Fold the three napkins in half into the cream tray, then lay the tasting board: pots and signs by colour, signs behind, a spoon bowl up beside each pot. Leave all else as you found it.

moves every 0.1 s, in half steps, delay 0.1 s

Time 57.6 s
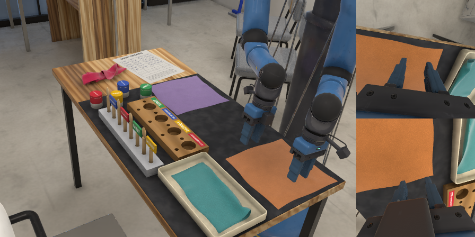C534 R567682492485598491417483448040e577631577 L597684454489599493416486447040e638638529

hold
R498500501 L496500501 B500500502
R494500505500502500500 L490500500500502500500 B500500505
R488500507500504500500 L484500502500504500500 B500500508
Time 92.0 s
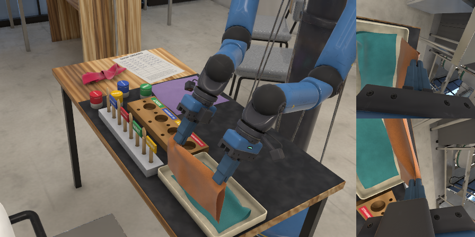C534 R509661459458587474426451454002e556620551 L533661420458586473426450454002e613625492

R497514500 L500514500
R498510501 L500512500
R500506500 L500508500
R500504500
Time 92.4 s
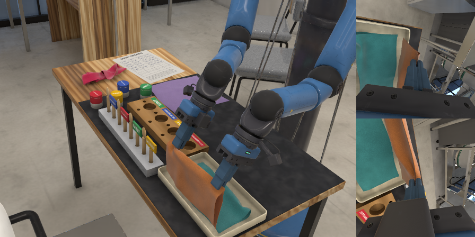C534 R508665459458587474426450454002e556620551 L533665420458586473426450454002e613625492

hold
hold
hold
L500500500
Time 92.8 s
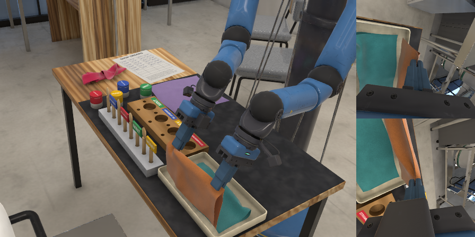C534 R508665459458587474426450454002e556620551 L533665420457586473427450455002e613625492

hold
hold
hold
hold
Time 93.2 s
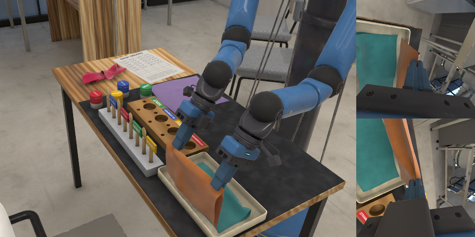C534 R508665459458587474426450454002e556620551 L533665420457586473426450455002e613625492

hold
hold
hold
hold
hold
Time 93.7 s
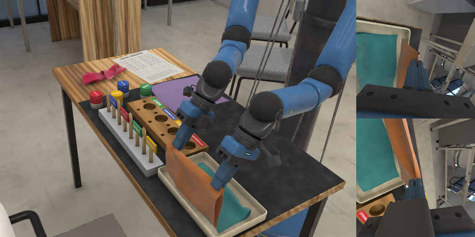C534 R508665459458587474426450454002e556620551 L533665420457586473426450455002e613625492

R501502502 L501502502
R501504502 L501504502
R504508502 L501508502
R505514503 L504512502
R507518505 L505518503502500499500
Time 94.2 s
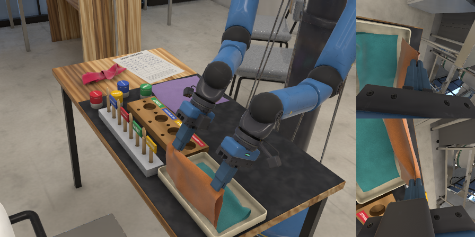C534 R508666459458587474426450454002e556620551 L533666420457586473426450455002e613625493

R507520505500500503500 L507520505
R509522505 L509520505
R511520507498500501500 L511520507498500501500
R512518508 L512520508
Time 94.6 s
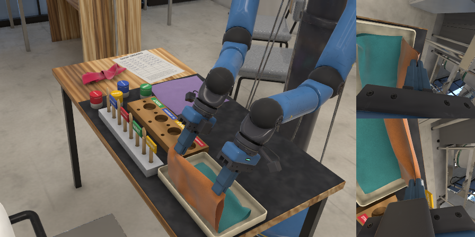C534 R510671461457586474427450454002e557622553 L534671421458587474426451454002e615626494

R515518509498500501500 L515520509500500503500
R516518510498500504500 L515518509498500504500
R516518510 L516518510
R516518510498500501500 L516516510497500502500
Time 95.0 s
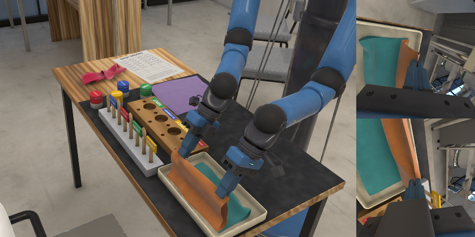C534 R513675462456585472428448455002e559624556 L537675423456586473427449455002e618629497

R515516509497500502500 L515516509498500504500
R515518509498500504500 L515516509498500504500
R516518510498500504500 L516518510497500502500
R516516510498500504500 L516516510498500504500
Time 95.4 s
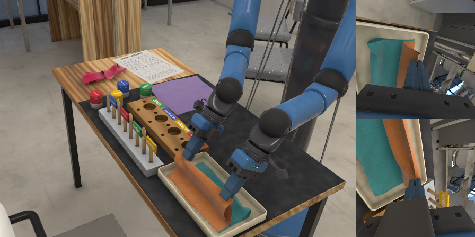C534 R516679464454584471429446456002e561626559 L541679425454584472428446456002e622631500

R516516510498500504500 L516516510498500504500
R516514510497500505500 L516514510497500505500
R516514510497500505500 L516516510497500505500
R516516510498500504500 L516516510497500505500
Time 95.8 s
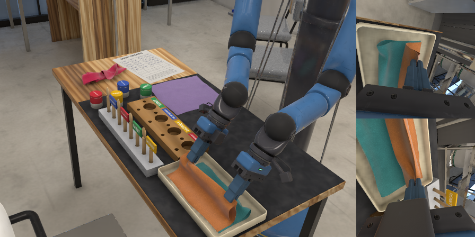C534 R520683467451582470431442457002e563628563 L544683428452582470430443457002e626633504

R515516509498500504500 L516516510
R516516510497500505500 L516516510498500504500
R516516510 L515516509497500505500
R516514510497500502500 L516514510497500505500
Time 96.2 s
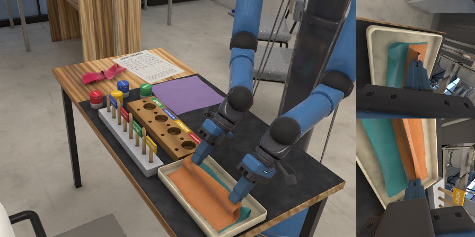C534 R523687469448579468433439458002e566630566 L548687430449580468432440458002e630635508

R516516510497500505500 L516514510498500504500
R516516510497500505500 L517514509498500504500
R516514510498500504500 L517514509495500504500
R515510509498500504500 L512512508
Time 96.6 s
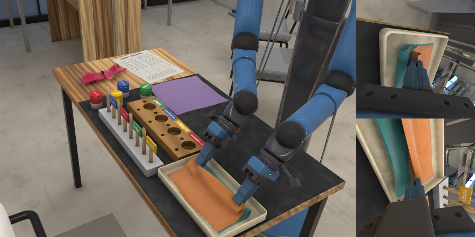C534 R527690471446577466435436459002e567632569 L551690432446578467434437459002e634636512

R511508507 L509510508500500503500
R507506505498500501500 L507506505500500503500
L505504503
hold
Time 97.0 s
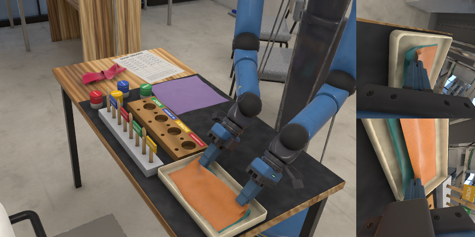C534 R529692473444575465436434460002e569632571 L553692434445576466436435460002e637637515

hold
hold
R501500502500500500511 L500498500500500500511
hold
R500500500
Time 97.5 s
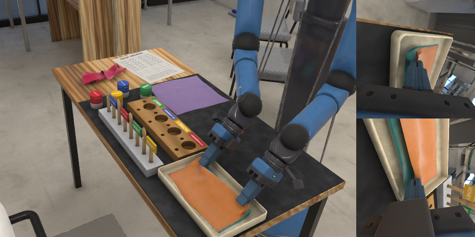C534 R530693473444575465436434460002e569632571 L554692434445576466436435460004e637637515

L500500500
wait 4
R501498502
R503496500 L503498500
R504496502 L504494502
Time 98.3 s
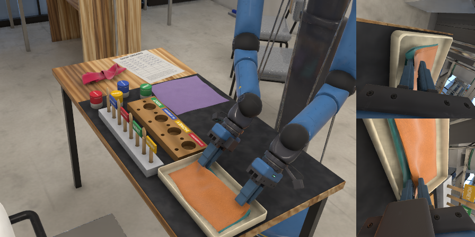C534 R529692473444575465436434460013e569632571 L554693434445576466436435460013e637637515

R505492503 L505492503
R508488507 L509488505
R512484508 L512484508498498501500
R515480509 L515480509
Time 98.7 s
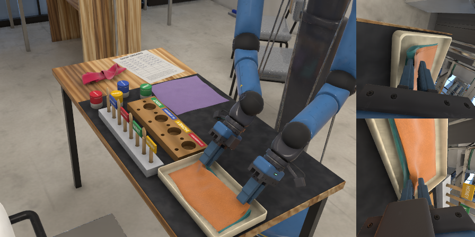C534 R531691473444575465436434460013e569633573 L555691434445576466436435460013e638637516

R516478510500500500503 L516478510500500500503
R519476511 L517476512
R518476513503500498507 L518474513502500499507
R519472518505500493500 L522472515505500493500
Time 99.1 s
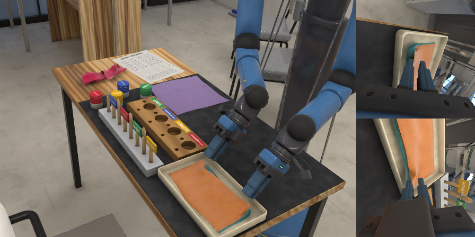C534 R534686476444575465436434460013e570634576 L559686437444575465436434460013e641638520

R522468521507500489511 L525470518507500489504
R526468526509500485500 L526468523509500485500
R527468527510500484503 L527468524512500483503
R522472524510500484500 L525470521510500484500
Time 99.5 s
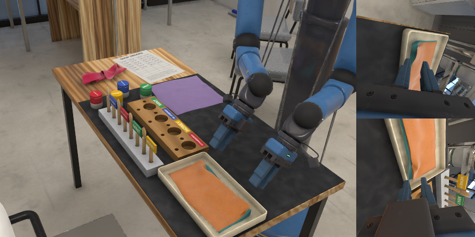C534 R539679480450581469431442457024e571635579 L564679441450581469431441457024e643638522

R518476519509500485500 L518476516507500487500
R511484514507500489500 L512484511507502489500
R506490508 L508490507505500493500
R502494503502500499500 L505496503
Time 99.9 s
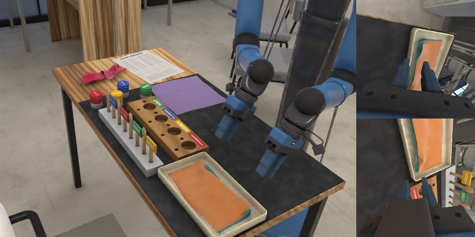C534 R544674485459588474426452453027e570635579 L568674445459587474426451454027e642638521

L501498502
hold
hold
R500500500 B500500499
B500500490
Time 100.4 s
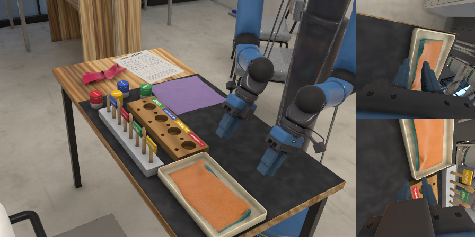C534 R544673485460588475426453453027e570635579 L569673445460588475425453453027e642638521

B500500475
B500500459
B500500447
B500500439
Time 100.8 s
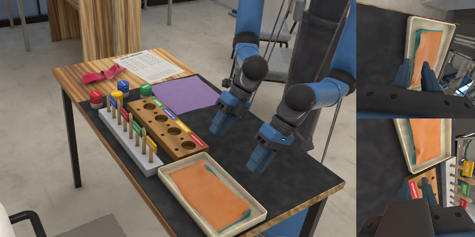C534 R537673491458588478422453458027e570635583 L560674449458588478422453459027e637638519

B500500436
B500500439
B500500448
B500500461
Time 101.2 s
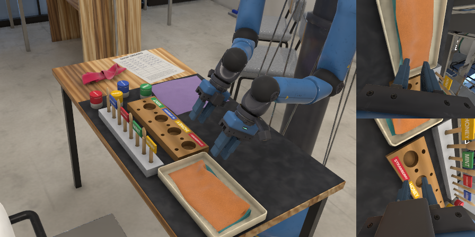C534 R522673509455588486416453474027e572635593 L536673464455588486416453474027e626638518

B500500477
hold
hold
hold
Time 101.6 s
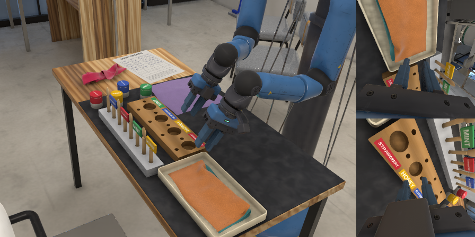C534 R517673518454588490414453481027e573635597 L527673471454588489414453481027e621638518

hold
hold
R499500508 L500500510
R498500520500496497503 L502500522500498497503
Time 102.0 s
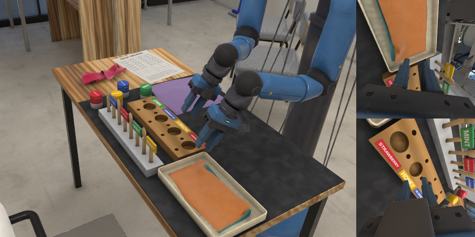C534 R517673517454588490414453481027e573635597 L527673471454588490414453481027e621638518

R497500538502494493500 L504500540502494493500
R494500556504492492504 L507500561504492492504
R490502574505490491500 L508502581505490491500
R490504587506488488500 L508502596506488488506
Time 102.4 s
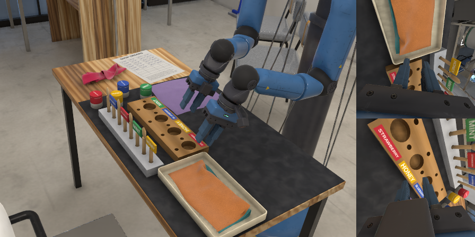C534 R516674525458590489413457476031e574636602 L528674479458590489413457477027e623638519

R490504593504486486500 L510504602504486486500
R488504594504486486503 L510504602506486488500
R488506591506488488500 L509506601507488487500
R490508587507490489500 L508508596507488487503
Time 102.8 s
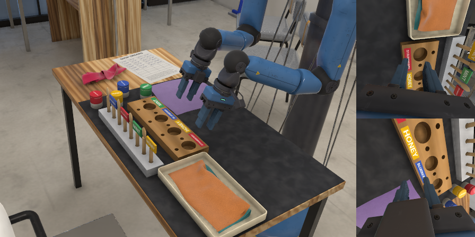C534 R514674545468594489412466466034e579638614 L530674501468594488412466466033e626638521

R490508584507490489500 L507508592506490488500
R491508582506490488504 L507508589506490488500
R492510580504490489500 L505510586507490489500
R493508577505492491500 L505510583507492489503
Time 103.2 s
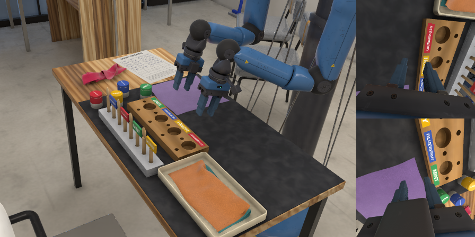C534 R512676564478597490413476457038e584638620 L532676522478597489413475457036e623638522

R492510573505492491500 L505510580507494489500
R492510570505492491503 L504510576507494489500
R492512567505494491500 L502510573505494491500
R494512563507496492500 L501512568505494491504
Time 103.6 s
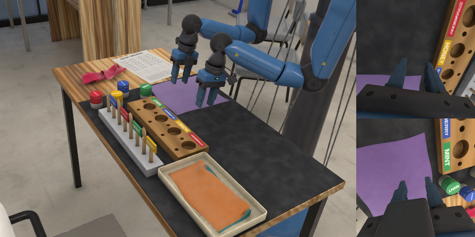C534 R510678581486599492415484451041e587638622 L533679540486599492414484451039e617638524

R494512563505496493500 L501512566505496491500
R495512561505496493504 L501512563505496493500
R495514555505498493500 L501512558505498493500
R496514552505500493500 L500514554505498493500
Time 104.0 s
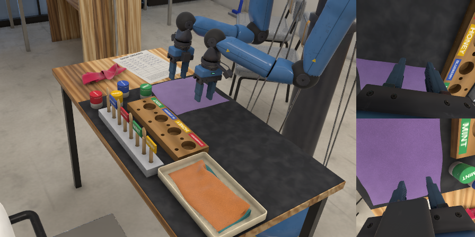C534 R509681595492600495416491447045e588638621 L533681555492600495416491447043e611637528

R496516552505500493500 L498516552505500493500
R496522552505500493500 L498520552505500493500
R497528551503500495500 L497526551503500495500
R498532545505500496500 L498532545503500495500
